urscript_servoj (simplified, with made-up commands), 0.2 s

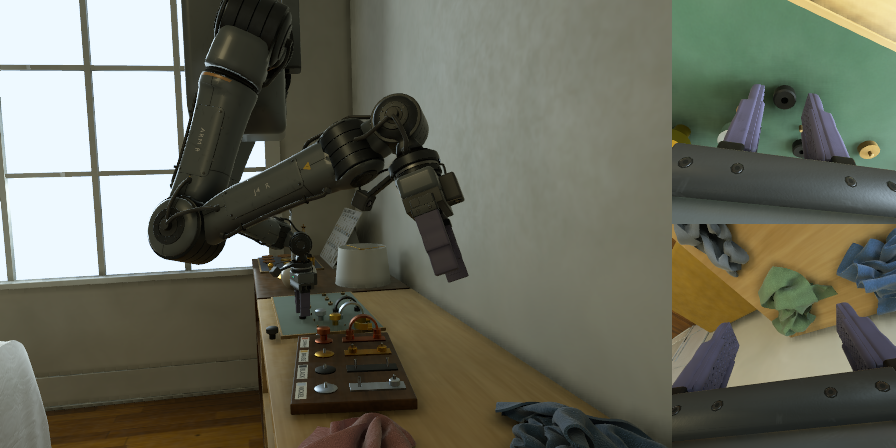R joints -24 5 30 139 -1 -99 0, 285 -480 327, 21 -39 -90, 42 86 -27, 94. L joints -28 -6 50 97 -50 -67 15, 123 455 36, 0 0 -100, -26 96 0, 38. Torso joints 604. Base. Camera 77 -1115 448, 10 99 -9, 99 -10 -3
right: servoj([-0.4183, 0.0835, 0.5270, 2.4214, -0.0144, -1.7224, 0.0067])
right: rq_move(0)
left: servoj([-0.4858, -0.0987, 0.8775, 1.6922, -0.8759, -1.1626, 0.2596])
left: rq_move(153)
set_torso([0.604])
set_base([0.000, 0.000, 0.0000])

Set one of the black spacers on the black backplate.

left: servoj([-0.4974, -0.0813, 0.8437, 1.6636, -0.8233, -1.1329, 0.2402])
set_base([0.000, 0.000, -0.0005])
